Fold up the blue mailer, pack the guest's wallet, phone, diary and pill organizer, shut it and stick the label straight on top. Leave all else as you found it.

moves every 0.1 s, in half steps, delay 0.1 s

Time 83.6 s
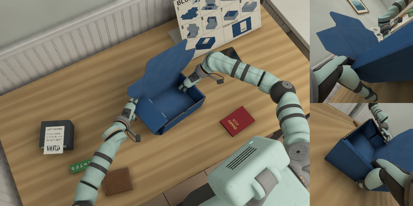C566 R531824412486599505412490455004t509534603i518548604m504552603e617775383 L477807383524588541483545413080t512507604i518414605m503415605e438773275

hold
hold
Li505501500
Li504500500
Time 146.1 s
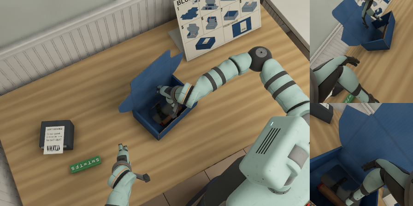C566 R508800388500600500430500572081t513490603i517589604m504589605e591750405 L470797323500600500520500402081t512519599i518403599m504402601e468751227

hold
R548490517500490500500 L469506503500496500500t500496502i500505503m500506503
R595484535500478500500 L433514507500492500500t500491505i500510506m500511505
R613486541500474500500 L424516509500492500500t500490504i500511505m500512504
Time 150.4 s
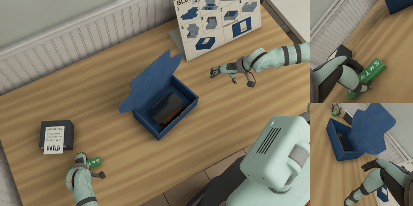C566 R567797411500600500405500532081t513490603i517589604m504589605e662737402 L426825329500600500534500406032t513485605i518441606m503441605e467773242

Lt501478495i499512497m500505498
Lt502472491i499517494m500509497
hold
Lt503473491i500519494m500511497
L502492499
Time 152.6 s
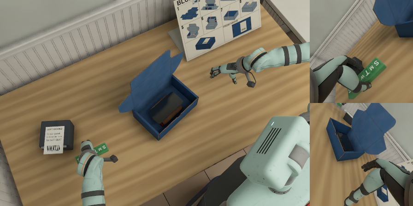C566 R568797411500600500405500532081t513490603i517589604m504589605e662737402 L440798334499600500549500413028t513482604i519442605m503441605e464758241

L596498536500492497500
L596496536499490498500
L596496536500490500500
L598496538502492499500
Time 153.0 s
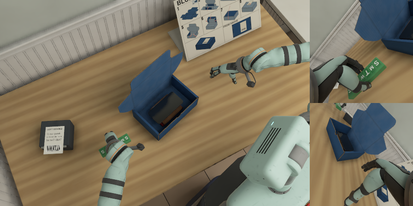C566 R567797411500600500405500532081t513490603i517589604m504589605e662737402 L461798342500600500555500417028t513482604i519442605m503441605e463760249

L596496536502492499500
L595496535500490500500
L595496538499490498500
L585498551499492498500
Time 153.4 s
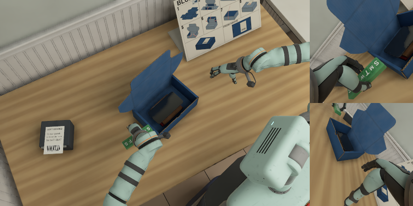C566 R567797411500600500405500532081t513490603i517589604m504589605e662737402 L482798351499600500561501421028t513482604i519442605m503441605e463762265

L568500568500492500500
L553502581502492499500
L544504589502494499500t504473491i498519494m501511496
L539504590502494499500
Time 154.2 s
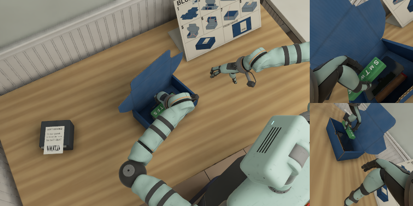C566 R568797411500600500405500532081t513490603i517589604m504589605e662737402 L507802385500600499569499428028t514483605i518442605m504442605e480764306

L500550506
L497528497
L499510496t501472491
hold
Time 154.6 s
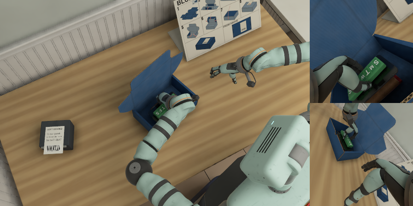C566 R567797411500600500405500532081t513490603i517589604m504589605e662737402 L508813389500600499570499428028t514483605i518442605m504442605e484771308

hold
hold
hold
hold
L499498496
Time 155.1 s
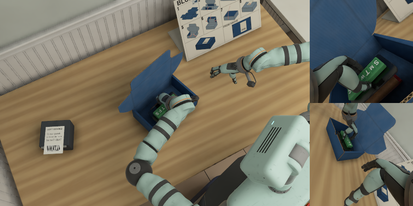C566 R568797411500600500405500532081t513490603i517589604m504589605e662737402 L508814388500600500570500428028t514483605i518442605m504442605e484771308

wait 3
Lt500486497i499510498m500505499
Lt500501500i500501500m500501500
Li500499500m500499500
Lt500501500i500498500m500498500
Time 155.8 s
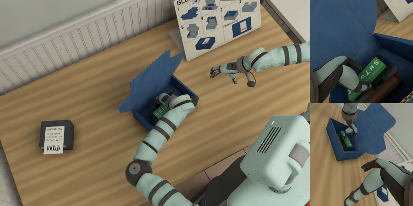C566 R568797411500600500405500532081t513490603i517589604m504589605e662737402 L507814388500600500570500428030t514484605i517442606m504441606e484771307

Lt500501500i500498500m500497500
Lt500502500i500497500m500497500
Lt500506500i500492500m500492500
Li500492500
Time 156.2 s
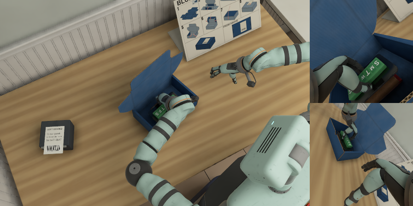C566 R568797411500600500405500532081t513490603i517589604m504589605e662737402 L507814388500600500570500428036t514486605i518438606m504438606e484771307

Lt499504500
Lt499501500
hold
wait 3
L499482496
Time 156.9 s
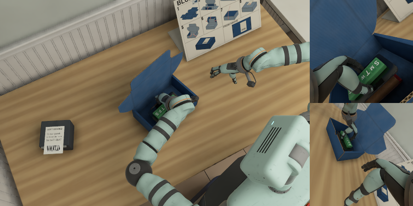C566 R568797411500600500405500532081t513490603i517589604m504589605e662737402 L507814388500600500570500428047t513491605i518431606m504431606e484771307

L499458496
L499440498
L500434497
L500450497
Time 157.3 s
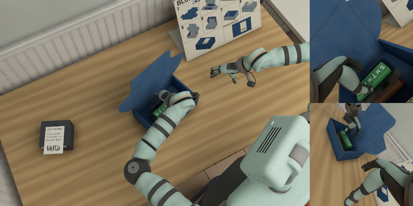C566 R568797411500600500405500532081t513490603i517589604m504589605e662737402 L507805388500600500570500428047t513491605i518431606m504431606e483768308

L500476497
hold
hold
Rt500504501i500498501m500498500 L491488486505514503500t500502500i500497500m500497500
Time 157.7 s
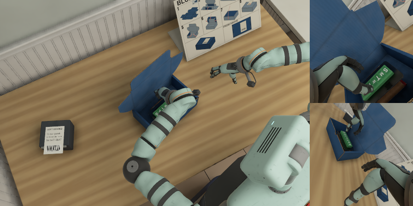C566 R568797411500600500405500532081t513490603i517589604m504589605e662737402 L507801388500600500570500428047t513491605i518431606m504431606e482764309

Rt500506501i500496501m500495500 L482478476508528506500t500508500i500492500m500491500
L478476471508532504500t500512500i500488500m500488500
Ri500495501m500495500 L477476473508534504500
Rt500502500i500499499m500495500 L478476474510534505500i500495499
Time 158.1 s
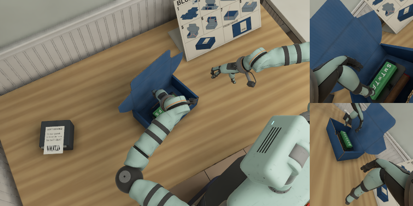C566 R568797411500600500405500532076t513495604i517583606m504584605e662737402 L503797384498600506554506416065t513499605i518422606m504422606e476765301

Rt500502500m500495500 L478476474508532504500
Rt500502500m500495500 L478476474508532504500
Rt500502499i501503498m500495500 L478478474508534504500
Rt500504500m500495500 L477478473508534504500
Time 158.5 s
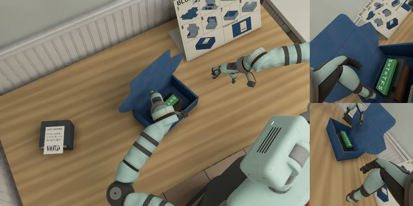C566 R568797411500600500405500532069t513498605i517579607m504579605e662737402 L498792379496599513530514406071t513503605i518419605m504419606e470765289

Ri501508498m500495500 L477476473508534504500
Rt500504500i500508498m500495500 L478476474508534504500
Rt500504500m500495500 L478478474508532504500
Rt500504500m500495500 L478478474510532505500
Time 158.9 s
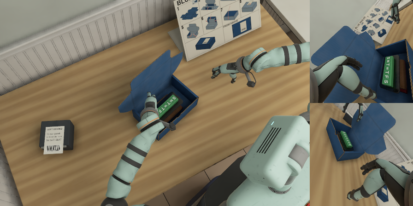C566 R568797411500600500405500532064t513502605i518585605m504573605e662737402 L493787374498598521504521402071t513503605i518419605m504419606e465765277

Rt500504500m500495500 L478476474510534505500
Rt500504500m500495500 L478476474508534504500
Rt500504500m500495500 L478478474508534504500
Rt500503500m500495500 L477478473508534504500
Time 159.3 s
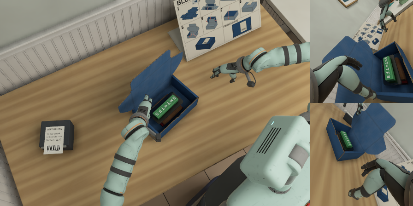C566 R567797411500600500405500532058t513507605i518587605m504567605e662737402 L488782369501596528478527406071t513503605i518419605m504419606e463763267

Rt500503500m500495500 L476476475510532505500
Rt500503500m500495500 L478478474510532505500
Rt500503500m500495500 L478478474508534504500
Rt500503500m500495500 L476478475508534504500
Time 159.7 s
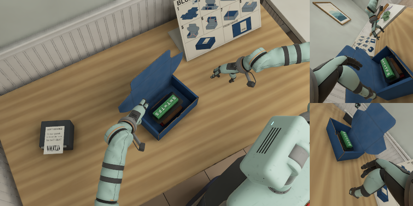C566 R567797411500600500405500532051t513510605i518587605m504561605e662737402 L483778363505594534454533417071t513503605i518419605m504419606e463763261

Rt500503500m500495500 L479476476510534505500
Rt500503500m500495500 L479478476508534506500
Rt500503500m500495500 L479478476507534505500
Rt500504500m500495500 L479476476508534504500
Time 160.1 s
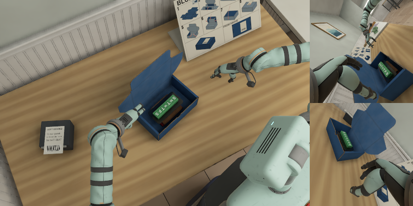C566 R567797411500600500405500532045t513513605i518587605m504555605e662737402 L478773358512592538433536435071t513503605i518419605m504419606e463765260

Rm500495500 L478478474510534505500
Rt500504500m500495500 L479478476508534506500
Rt499504500m500495500 L478478477507534505500
Rt499504500m500494500 L478476477507534505500
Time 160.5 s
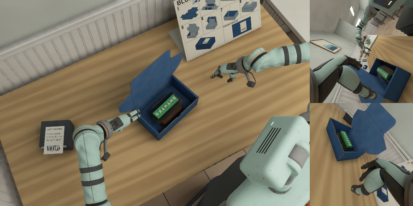C566 R567797411500600500405500532038t513517605i518587605m504549606e662737402 L473768353519589541418538457071t513503605i518419605m504419606e463764262

Rt500504500m500494500 L481480477507530505500
Rt500504500 L488488486504518505500
Rt500505500 L498494494
Rt500505500
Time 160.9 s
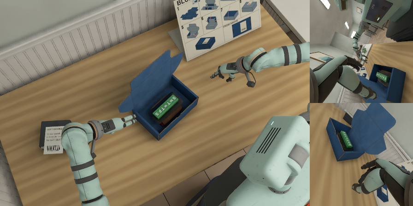C566 R567797411500600500405500532031t513522605i518587605m504543606e662737402 L469765350524588542411537474071t513503605i518419605m504419606e463761266

Rt500504500
Rt500505500
Rt500505500
R500498497t500505500 L503498500
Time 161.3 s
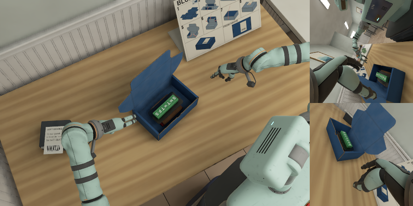C566 R567797411500600500405500532025t513527605i518587605m504542606e662737402 L470765350524588541411536474071t513503605i518419605m504419606e463761266

Rt500505500 L504498499
Rt500505500
Rt500505500
hold
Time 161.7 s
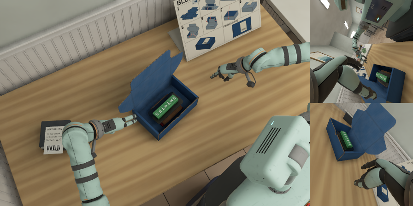C566 R567797411500600500405500532019t513533605i518587605m504542606e662737402 L470765350524588541411536474071t513503605i518419605m504419606e463761266

Rt500507497i500495501m500497498
Rt500503499i500498500m500500499
Ri500496500
Ri500497499 B502492504
Ri500496500m500499500 B506479511
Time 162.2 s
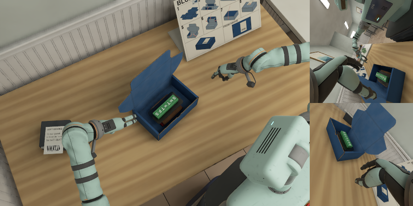C566 R567797411500600500405500532014t513537604i518583605m504542605e662737402 L470765350524588541411536474071t513503605i518419605m504419606e463761266

Ri500495500 B509472516
R509504511i500494500 B509473515
B505483508
Ri500495500
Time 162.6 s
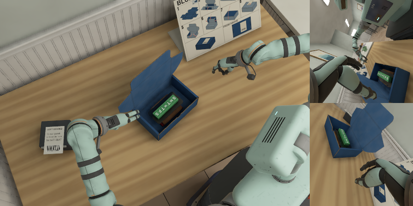C566 R568798420500600500404500528011t513536604i517577605m504542605e663737414 L473765355522588542412536470071t513503605i518419605m504419606e469761271

Ri500495500
Rt500499500i500495500
Ri500495500
Ri500495500
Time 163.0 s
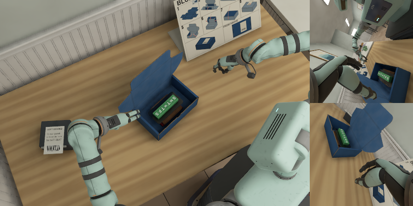C566 R567797419500600501404500528008t513536604i517571605m504542605e663737415 L473765353522588543412537470071t513503605i518419605m504419606e470761270

Rt499499500i500495500
Ri500495500
Ri500495500
Rt500499500i500495500
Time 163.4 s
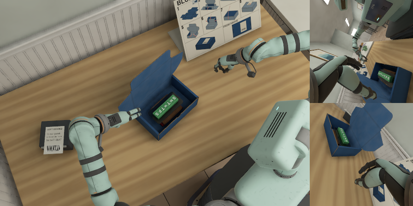C566 R568798420500600500404500528006t513535604i517565605m504542605e663737415 L474765356522588542412536470071t513503605i518419605m504419606e470761271

Ri500495500
Ri500495500
R476472484501508502500i500495500 L500496506
R439436462502516506500i500495500 L493496511
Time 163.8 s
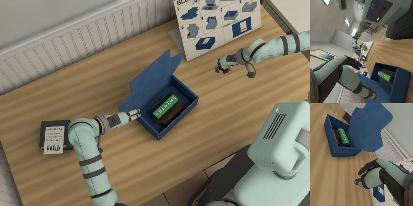C566 R568797420500600500404500528004t513534604i517560605m504542605e663737415 L473765355522588542412536470071t513503605i518419605m504419606e470761271

R419420451505522509500i500495500 L490498513500502500500e504506533
R414416447506524508500i500495500 L490498516e505508537
R416414448506524508500i500495500 L490498519e504502533
R419414448505522509500i500495500 L493496519
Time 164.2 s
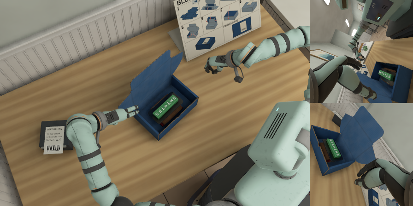C566 R552782411495600503409494542001t513534604i517553605m504542605e646738422 L471765358523588542412537471071t513503605i518419605m504419606e471761277

R418414446505522509500i500495500 L493496519
R418416446505524509500i500495500 L493496519
R416416448506524510500i500495500 L493496519e508500535
R418416449506522510500i500494500 L491496518e511502538
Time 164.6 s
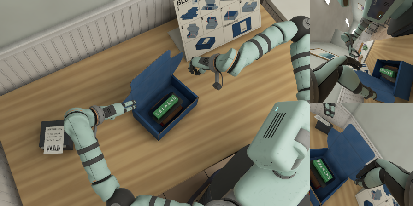C566 R532763400490599508419487557000t513534604i517547606m504542605e620729422 L469765363523588541412537471071t513503605i518419605m504419606e471760283

R413420469505520509500t500509497i500494498m500497499 L493496519e511498538
R405428494504518507500t502519492i499489494m500494497 L494496521e510494536
R407450532502512506500t503526487i499485491m500492495 L492498522e511492538
R411470568t502516493i499491495m500496497 L492496522e513490537
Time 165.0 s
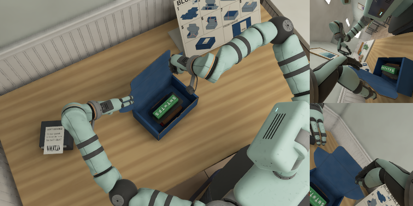C566 R512746393487598514430481569000t513536604i517543605m504540605e597717411 L467765368523588542412537471071t513503605i518419605m504419606e473760290

R441486563t501505498i501496499m501499500 L499496517e510492528
R482496531t501498500i501500500m501502501
hold
R506498500
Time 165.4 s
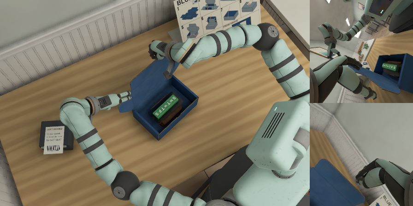C566 R498742404486598514432480570000t513538603i518545605m503540604e589720407 L465765372523588542412537471071t513503605i518419605m504419606e475759295

hold
hold
hold
hold
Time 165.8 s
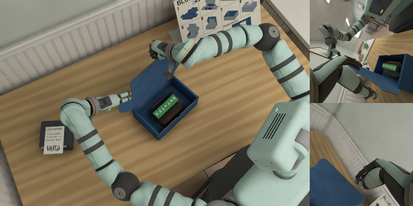C566 R498742404486598515432479570000t513537603i518545605m503541604e589721408 L465765371523588542412537471071t513503605i518419605m504419606e475759295

R504496502 L506496500
hold
R506496500t500501500i500498499
hold
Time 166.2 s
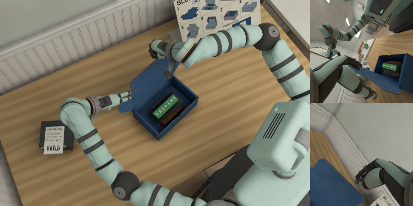C566 R498742404485598515432479570000t513537603i518545605m503541604e589721408 L465765372523588542412536471071t513503605i518419605m504419606e475759295

hold
R497514505
R493530511
R495538510t500502500i499497499
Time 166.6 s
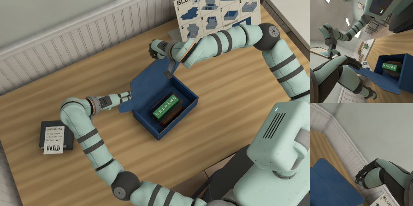C566 R498744405485598515432479570000t513537603i518545605m503541604e589722408 L465765372523588542412536471071t513503605i518419605m504419606e475759295

R501538504
R509524495
R517508489
R520504483t501506498i500495498m500499500
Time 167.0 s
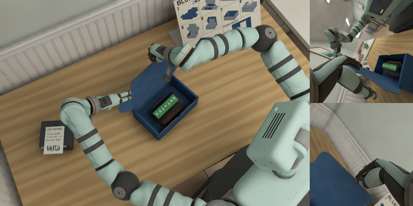C566 R497751406485598515432479570000t513537604i518545605m503540604e589726410 L465765372523588542412537471071t513503605i518419605m504419606e475759295

R523508481t502515493i499489495m501496498
R524514479t503523488i499483492m501493497
R523522478500500500500m501492497
R526536475505500503500i499483492m500494497
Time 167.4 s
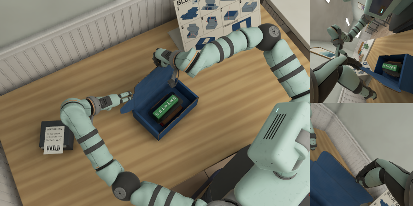C566 R502752401485598515432478570000t513540603i517545605m504539603e592725411 L466765371523588542412537471071t513503605i518419605m504419606e475759295

R529556473509500508500t503519490
R523574478513502512500t501515493i500486494m499497499
R515574484517500517500t501510496i499490496m499499500
R509570489520500517500t500505498i499494498m499500501
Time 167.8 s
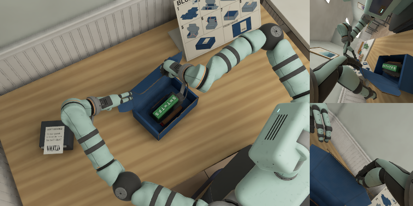C566 R507761396478595523434468568000t514540603i519545605m505537603e594728413 L466765371523588542412537471071t513503605i518419605m504419606e475759295

R505566496521500519500t500501500i498496499m500501501e487548503
R495562504521500522500t500502499e490548503
R488560513520500520500t500504498i499494498m500501500
R478552527518500519500t501506497i499493497
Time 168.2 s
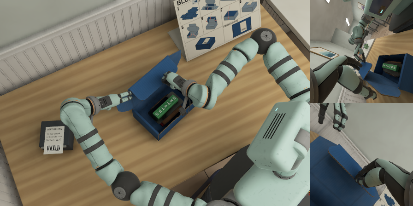C566 R507776396464586537441448562000t513539603i518545606m504538604e592737414 L465765371522588542412536471071t513503605i518419605m504419606e475759295

R476542528514500514500t501507497m500500499
R504510499501500502500t501508497i499492497
R538478465488500489500t501509497m500499500e508480504
R553460448484500485500t501510496i500491496m500499499e507464502
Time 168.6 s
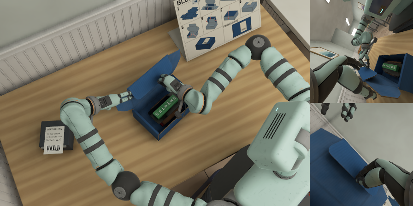C566 R504783399457579544445439557000t513539603i517545605m504539603e591745414 L465765372523588542412537471071t513503605i518419605m504419606e475758295

R551456449488500486500t501511495i499490495m500498499e506464500
R531472469492500491500t501503499i500494498m500501500
Rt500499500i500498499m500502501
Rt500498500
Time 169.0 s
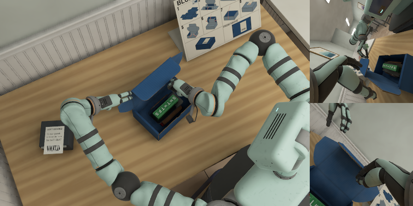C566 R513777390464586537440449561000t513540603i518545605m504539603e592738414 L466765371523588542412536471071t513503605i518419605m504419606e475758295

Ri500497499
hold
hold
R505496496
